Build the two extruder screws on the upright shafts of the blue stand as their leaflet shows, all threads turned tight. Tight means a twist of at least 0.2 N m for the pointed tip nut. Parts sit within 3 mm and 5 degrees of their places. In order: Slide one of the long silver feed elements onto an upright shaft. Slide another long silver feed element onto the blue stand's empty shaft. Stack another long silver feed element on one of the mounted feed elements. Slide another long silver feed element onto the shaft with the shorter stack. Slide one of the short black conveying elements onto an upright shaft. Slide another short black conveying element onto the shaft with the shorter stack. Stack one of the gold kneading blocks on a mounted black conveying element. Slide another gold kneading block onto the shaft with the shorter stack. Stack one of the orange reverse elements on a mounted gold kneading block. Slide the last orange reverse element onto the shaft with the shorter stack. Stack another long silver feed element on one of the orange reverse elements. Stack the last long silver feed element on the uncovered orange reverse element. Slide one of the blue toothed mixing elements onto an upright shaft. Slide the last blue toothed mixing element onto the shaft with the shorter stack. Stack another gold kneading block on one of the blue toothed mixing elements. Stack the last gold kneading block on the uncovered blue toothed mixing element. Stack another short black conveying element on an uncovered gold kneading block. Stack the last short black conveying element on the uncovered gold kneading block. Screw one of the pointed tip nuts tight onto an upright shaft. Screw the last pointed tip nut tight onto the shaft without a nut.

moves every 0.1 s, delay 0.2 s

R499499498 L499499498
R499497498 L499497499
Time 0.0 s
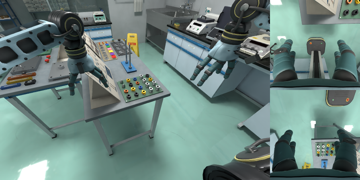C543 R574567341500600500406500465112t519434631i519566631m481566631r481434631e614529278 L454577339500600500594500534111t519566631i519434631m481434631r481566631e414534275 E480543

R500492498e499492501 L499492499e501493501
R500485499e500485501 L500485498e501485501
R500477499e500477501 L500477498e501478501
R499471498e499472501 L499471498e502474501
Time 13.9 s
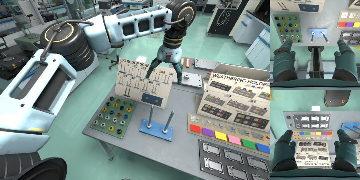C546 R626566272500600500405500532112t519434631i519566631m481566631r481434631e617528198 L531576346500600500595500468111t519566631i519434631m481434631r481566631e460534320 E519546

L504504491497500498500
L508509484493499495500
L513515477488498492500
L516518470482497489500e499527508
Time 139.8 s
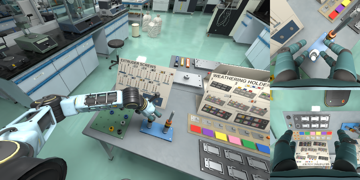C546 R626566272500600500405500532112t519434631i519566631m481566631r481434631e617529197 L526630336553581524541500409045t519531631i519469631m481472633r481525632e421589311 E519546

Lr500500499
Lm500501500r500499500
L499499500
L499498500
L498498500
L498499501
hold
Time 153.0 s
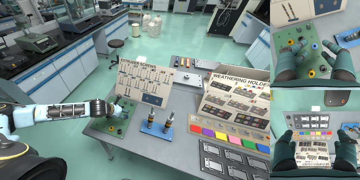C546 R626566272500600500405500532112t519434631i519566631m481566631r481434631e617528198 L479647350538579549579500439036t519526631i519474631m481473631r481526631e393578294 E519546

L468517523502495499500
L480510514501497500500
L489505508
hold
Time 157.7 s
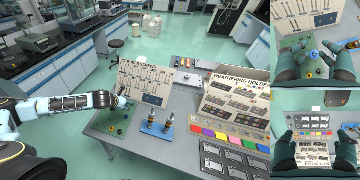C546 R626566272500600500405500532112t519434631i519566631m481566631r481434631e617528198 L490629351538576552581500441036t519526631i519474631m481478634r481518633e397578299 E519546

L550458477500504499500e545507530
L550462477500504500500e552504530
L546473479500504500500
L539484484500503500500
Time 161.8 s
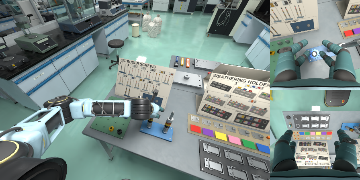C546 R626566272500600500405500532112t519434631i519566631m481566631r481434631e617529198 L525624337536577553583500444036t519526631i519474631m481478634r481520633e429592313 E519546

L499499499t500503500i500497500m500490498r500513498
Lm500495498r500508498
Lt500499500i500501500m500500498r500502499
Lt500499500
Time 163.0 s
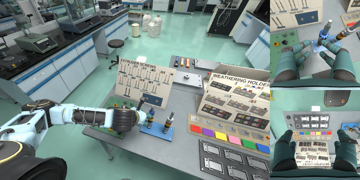C546 R626566272500600500405500532112t519434631i519566631m481566631r481434631e617529198 L508628329536576554583500444028t519524630i519479630m481478630r481522630e415590307 E519546

L466546544500494500500i500498500
L469548544500494500500
L472545539500495500500
L478537531500496500500
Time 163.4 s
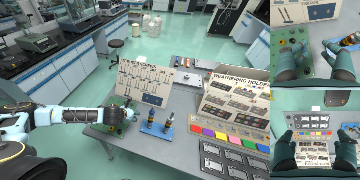C546 R626566272500600500405500532112t519434631i519566631m481566631r481434631e617528198 L494643344533577555586500450036t519526631i519474631m481474631r481526631e403585301 E519546

L485526521501497500500
L492515511
L496507505
hold
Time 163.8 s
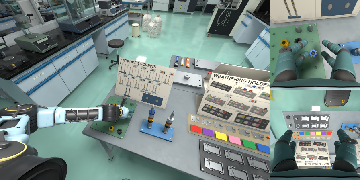C546 R626566272500600500405500532112t519434631i519566631m481566631r481434631e617528197 L487656355530577557589500454036t519526631i519473631m481474631r481526631e403587299 E519546

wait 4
L500499499
hold
hold
L500500499
hold
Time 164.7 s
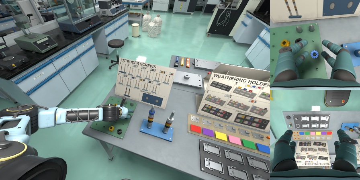C546 R626566272500600500405500532112t519434631i519566631m481566631r481434631e617528198 L487657356530576557589500454036t519526631i519473631m481474631r481526631e403588299 E519546

hold
L499510499
L499519499
L499523499
L499520500
L499514499e504511494
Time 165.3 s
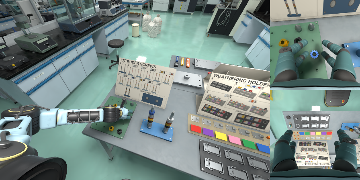C546 R626566272500600500405500532112t519434631i519566631m481566631r481434631e617528198 L487661356530576557589500454036t519526631i519473631m481474631r481526631e404590299 E519546

L499508499e502509493
hold
hold
hold
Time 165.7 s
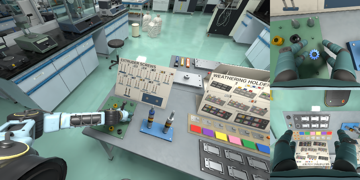C546 R626566272500600500405500532112t519434631i519566631m481566631r481434631e617528197 L487667356530576557589500454036t519526631i519473631m481474631r481526631e406594297 E519546

Lm500508500r500492500
hold
Lm500508500r500492500
Lm500508500r500492500
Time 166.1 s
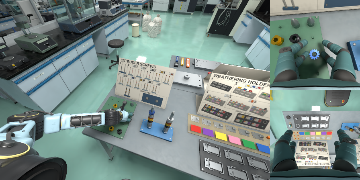C546 R626566272500600500405500532112t519434631i519566631m481566631r481434631e617529198 L487667356530576557589500454036t519526631i519473631m481477631r481523631e406594297 E519546

Lr500492500
Lm500509499r500491499
Lm500511498r500491498
Lm500512497
Lr500491498
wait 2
L500494500
L500487499
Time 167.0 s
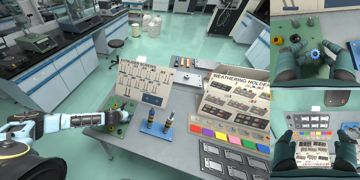C546 R626566272500600500405500532112t519434631i519566631m481566631r481434631e617529198 L487667356530576557589500454036t519526631i519473631m481480633r481521633e406594297 E519546

L502473499
L505461497500501500500
L512450495500503500500
L521444493500505500500
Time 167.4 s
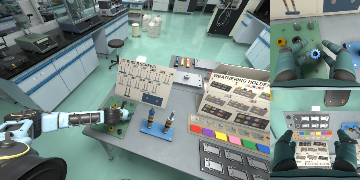C546 R626566272500600500405500532112t519434631i519566631m481566631r481434631e617528197 L487661355530576557589500454036t519526631i519473631m481480633r481521633e405592297 E519546

L528442491500506500500e506488515
L532442489500506500500e512490518
L534442489500506500500e517492520
L534442488500506500500
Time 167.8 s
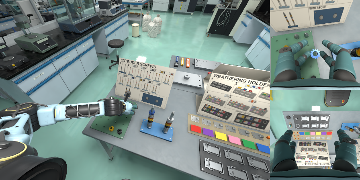C546 R626566272500600500405500532112t519434631i519566631m481566631r481434631e617528198 L495641353533576556586500449036t519526631i519473631m481481633r481521633e404588300 E519546

L534442488500506500500
L534443487500506500500
L537447485499506500500e536493524
L542453482500506500500e543494524
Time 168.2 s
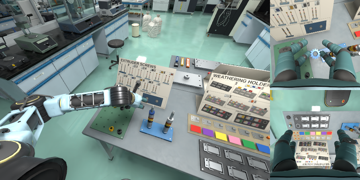C546 R626566272500600500405500532112t519434631i519566631m481566631r481434631e617529198 L508620349537576553582500443036t519526631i519473631m481481633r481521633e411585308 E519546

L549466477500506500500e550496522
L553480472500506499500e555501516
L556493469500506499500e556504510
L555501468500506499500e555505505
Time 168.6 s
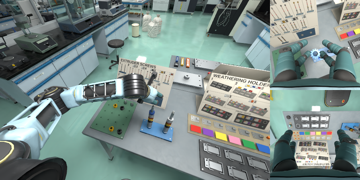C546 R626566272500600500405500532112t519434631i519566631m481566631r481434631e617528197 L524605342540577550578500437036t519526631i519473631m481481633r481521633e426583316 E519546

L547505471500505499500e547504501
L536505477500504499500
L522503485
L511502492
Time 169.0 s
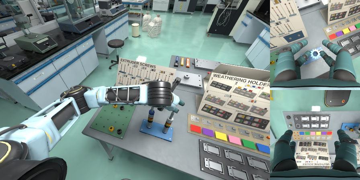C546 R626566272500600500405500532112t519434631i519566631m481566631r481434631e617528198 L543605331543577547573500432036t519526631i519473631m481481633r481522633e446584319 E519546

hold
hold
hold
hold
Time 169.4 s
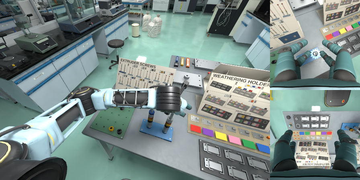C546 R626566272500600500405500532112t519434631i519566631m481566631r481434631e617528198 L548605328545577546572500431036t519526631i519473631m481481633r481522633e452585318 E519546

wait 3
L498499499
hold
hold
L498503500
L498506501
L498510501
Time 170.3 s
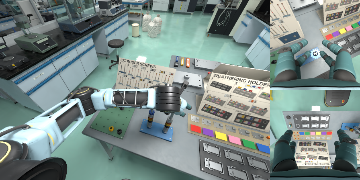C546 R626566272500600500405500532112t519434631i519566631m481566631r481434631e617528198 L548605328545576546572500431036t519526631i519473631m481481633r481522633e452585318 E519546

L498511500
L498512499
L498512499500499500500
L499513499500495500500
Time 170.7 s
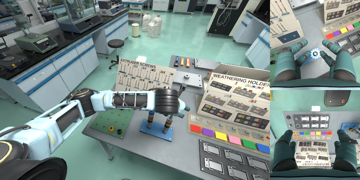C546 R626566272500600500405500532112t519434631i519566631m481566631r481434631e617528197 L548609329545577546572500431036t519526631i519473631m481481633r481522633e451587318 E519546

L499514499500491500500
L499519499
L498524500e500507496
L498524499e497506496
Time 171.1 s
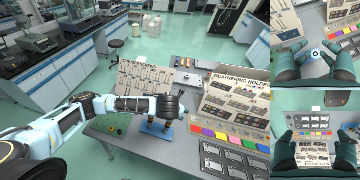C546 R626566272500600500405500532112t519434631i519566631m481566631r481434631e617528198 L548614329541577549577500436036t519526631i519473631m481481633r481522633e452589316 E519546

L498520499e498505497
L498514499
L498508499
L499503500
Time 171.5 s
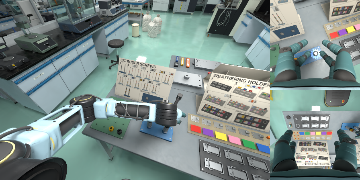C546 R626566272500600500405500532112t519434631i519566631m481566631r481434631e617528198 L548623329540577550578500437036t519526631i519473631m481481633r481522633e451592315 E519546

hold
hold
hold
L499500499m500508498r500492498
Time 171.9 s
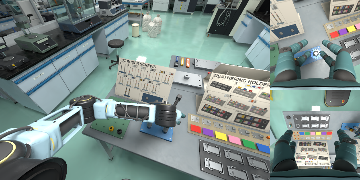C546 R626566272500600500405500532112t519434631i519566631m481566631r481434631e617528198 L548624329541577550578500437036t519526631i519473631m481481633r481522633e451593315 E519546

L499499499m500503499r500497499
Lt500501500i500499500m500499500r500501500
Lt500504500i500496500m500497500r500503500
Lt500506500i500494500m500495500r500505500
Lm500486498r500512498
L498499500t500501500i500499500m500490498r500508498
Lm500495498r500504498
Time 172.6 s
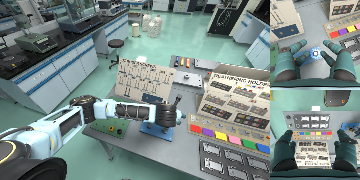C546 R626566272500600500405500532112t519434631i519566631m481566631r481434631e617528198 L548624329541577550578500437043t519530631i519470631m481478633r481525633e451593314 E519546

L497499498t500495500i500505500m500504499r500495499
L490499488t500495499i500509499m500511498r500488498
L479499477t500497500i500504500m500504500r500496500e487514491
L462502470t500492498i500512497m500512497r500488497e471521484
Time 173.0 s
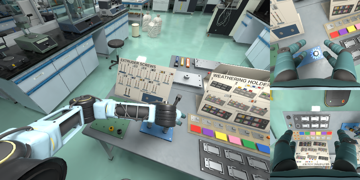C546 R626566272500600500405500532112t519434631i519566631m481566631r481434631e617528198 L548624329541577550578500437044t519530631i519470631m481470631r481531631e450593314 E519546

L446508470t500500501i500499501m500498501r500502501e454524478
L435515482500499501500i500497501r500503501e440513480
L431521495499498501500t500503501e431499482
L430525505498497502500r500503500e429486482
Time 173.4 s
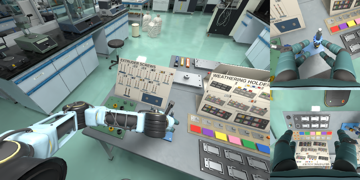C546 R626566272499600500405500532112t519434631i519566631m481566631r481434631e617529198 L536625320541576550578499437028t519523630i519479630m481479630r481521630e440599310 E519546

L431527510497496503500i500499500e431477480
L432528513497496504500e436471478
L433529515496496503500e442464477
L434531518496496503500e449461477
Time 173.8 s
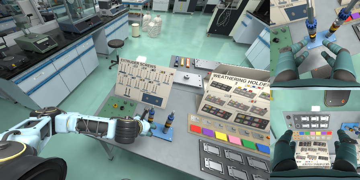C546 R626566272500600500405500532112t519434631i519566631m481566631r481434631e617529198 L511633320538578549579499439036t519526631i519474631m481474631r481526631e415596303 E519546

L435532520496495503500
L436532521496495503500
L439532520496496503500
L448527517497497503500
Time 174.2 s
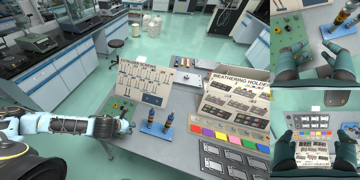C546 R626566272500600500405500532112t519434631i519566631m481566631r481434631e618529198 L488645327533582548583500443036t519526631i519474631m481474631r481527631e395582294 E519546

L461522512498497502500
L476514507
L487508503
hold
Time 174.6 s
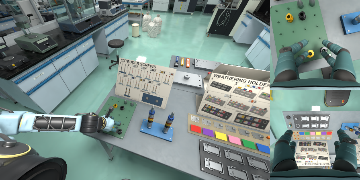C546 R626566272500600500405500532112t519434631i519566631m481566631r481434631e618529198 L468655333528584546585500447036t519526631i519474631m481474631r481527631e388573289 E519546

hold
hold
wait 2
L501499500
hold
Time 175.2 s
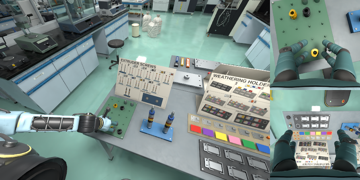C546 R626566272500600500405500532112t519434631i519566631m481566631r481434631e618528198 L465657334528585546585500448036t519526631i519474631m481474631r481527631e387572288 E519546

L501500499
L500500499
hold
hold
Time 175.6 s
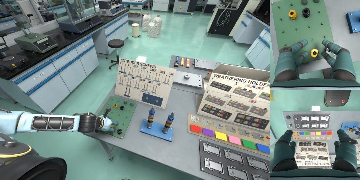C546 R626566272500600500405500532112t519434631i519566631m481566631r481434631e618528198 L465657334528585546585500448036t519526631i519474631m481474631r481527631e387572288 E519546

L499510499
L499519499
L500523499
L500520499
L499514499
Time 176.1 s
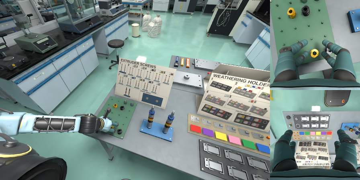C546 R626566272500600500405500532112t519434631i519566631m481566631r481434631e618528198 L465661334528585546585500448036t519526631i519474631m481474631r481527631e388574288 E519546

L499508499
hold
L500501499
hold
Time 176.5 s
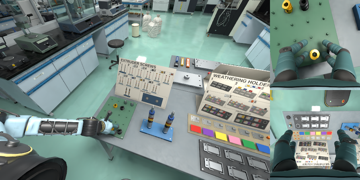C546 R626566272500600500405500532112t519434631i519566631m481566631r481434631e618528198 L465667334528585546585500448036t519526631i519474631m481474631r481527631e390578289 E519546

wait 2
Lm500508500r500492500
hold
Lm500508500r500492500
Lm500509500r500492500
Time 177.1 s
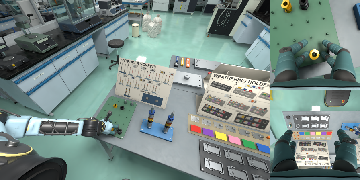C546 R626566272500600500405500532112t519434631i519566631m481566631r481434631e618528198 L465667334528585546585500448036t519526631i519474631m481477631r481523631e390578289 E519546

Lm500509499r500492500
Lm500510499r500491500
Lm500510498r500489498
Lr500487496
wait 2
L499494500
L500485500500501500500
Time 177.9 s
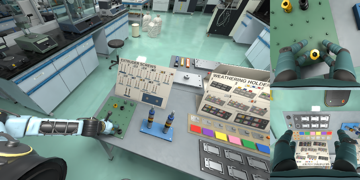C546 R626566272500600500405500532112t519434631i519566631m481566631r481434631e618528198 L466667334528585545585500448036t519526631i519474631m481479633r481520633e390578289 E519546

L504471500500503500500
L511459499500507500500
L525450499500514500500
L537445500500520500500
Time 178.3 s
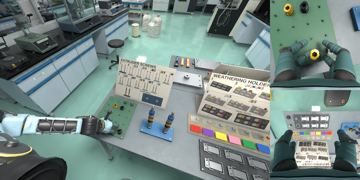C546 R626566272500600500405500532112t519434631i519566631m481566631r481434631e618528198 L466662334528585545585500447036t519526631i519474631m481479633r481519633e389575288 E519546

L547445501500525500500
L552446501500526500500e515502523
L553447501500527499500
L553447500500527499500
